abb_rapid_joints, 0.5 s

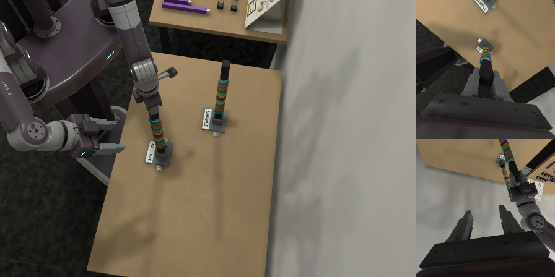R joints 21 11 -2 112 -128 -63 71, 452 -170 666, 33 62 -71, -88 47 0, 60. L joints -28 13 29 100 -1 39 -89, 383 22 465, 0 1 -100, 89 -45 -1, 29. Torso joints 906. Base. Camera 845 -329 1568, -21 32 -93, 78 63 4
T_ROB_R: MoveAbsJ [20.7,10.8,-1.5,112.2,-128.5,-63.5,71.1], vmax, fine, tool0;
T_ROB_R: g_MoveTo 59.5;
T_ROB_L: MoveAbsJ [-27.6,13.2,28.6,99.9,-0.5,38.5,-88.8], vmax, fine, tool0;
T_ROB_L: g_MoveTo 29.0;
Set_torso [906.5];
Set_base [0.0,0.0,0.0];

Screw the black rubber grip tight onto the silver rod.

T_ROB_L: MoveAbsJ [-27.4,13.3,28.7,99.9,0.1,38.4,-120.6], vmax, fine, tool0;
T_ROB_L: g_MoveTo 18.0;
Set_base [0.1,-0.2,0.0];
